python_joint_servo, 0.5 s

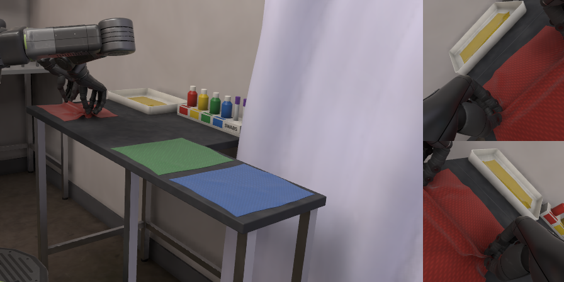R joints 110 36 -112 132 48 -72 95, 420 -73 25, 0 0 -100, 98 21 0, 0, tips 15 36 124, 21 49 125, 5 50 125, -13 47 122, -27 49 109. L joints 81 47 -81 134 43 -84 73, 425 116 24, 0 0 -100, -98 21 0, 0, tips 15 -41 123, 22 -54 126, 4 -55 124, -13 -48 122, -28 -49 109. Torso joints 193. Base. Camera -402 -1633 445, 64 71 -28, 76 -65 7
right.servo_j([1.918, 0.624, -1.955, 2.306, 0.831, -1.252, 1.665])
right.gripper.move(0.000)
right.move_thumb(0.015, 0.036, 0.124)
right.move_index(0.021, 0.049, 0.125)
right.move_middle(0.005, 0.050, 0.125)
right.move_ring(-0.013, 0.047, 0.122)
right.move_little(-0.027, 0.049, 0.109)
left.servo_j([1.405, 0.826, -1.408, 2.338, 0.749, -1.474, 1.276])
left.gripper.move(0.000)
left.move_thumb(0.015, -0.041, 0.123)
left.move_index(0.022, -0.054, 0.126)
left.move_middle(0.004, -0.055, 0.124)
left.move_ring(-0.013, -0.048, 0.122)
left.move_little(-0.028, -0.049, 0.109)
torso.move(0.193)
base.move(0.000, 0.000, 0.000)

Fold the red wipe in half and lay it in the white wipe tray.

right.servo_j([1.945, 0.633, -1.931, 2.313, 0.878, -1.259, 1.644])
right.move_thumb(0.017, 0.051, 0.119)
right.move_index(0.020, 0.041, 0.122)
right.move_middle(0.005, 0.047, 0.124)
right.move_ring(-0.013, 0.048, 0.122)
left.servo_j([1.432, 0.825, -1.382, 2.344, 0.794, -1.496, 1.268])
left.move_thumb(0.016, -0.053, 0.119)
left.move_index(0.020, -0.041, 0.122)
left.move_middle(0.004, -0.053, 0.123)
left.move_little(-0.028, -0.050, 0.109)
